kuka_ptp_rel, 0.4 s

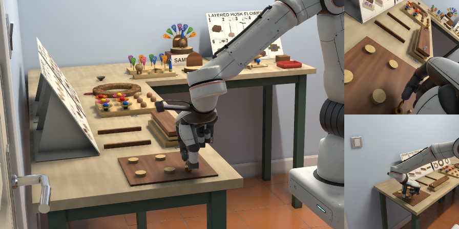R joints -14 9 114 -64 89 98, 518 -27 21, 0 -2 -100, -8 -100 2, 21, tips 23 36 155, 24 94 156, 9 62 94, -14 58 84, -30 58 76. Torso joints 340. Base. Camera 905 1393 562, -23 -94 -26, -97 24 -3

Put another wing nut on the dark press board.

PTP_REL {A1 3.82, A2 -5.87, A3 -2.30, A4 -2.46, A5 5.20, A6 -10.50}
GRIP(5.6)
SET_middle({middle_x 0.0, middle_y 1.1, middle_z -4.3})
SET_ring({ring_x -0.1, ring_y 1.0, ring_z -4.0})
SET_little({little_x -0.6, little_y 1.4, little_z -4.1})
